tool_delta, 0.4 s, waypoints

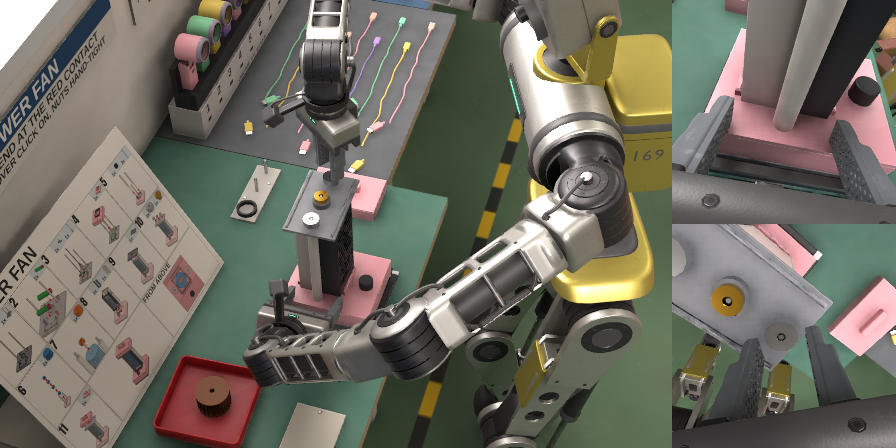R -55 1194 1202, 0 100 0, -55 0 84, 33. L -89 1400 1096, 29 41 87, 95 0 -32, 73. Base. Camera 1459, -3 74 67, 100 4 0

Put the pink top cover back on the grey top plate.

R465544495500500525500 L494501502500498500500
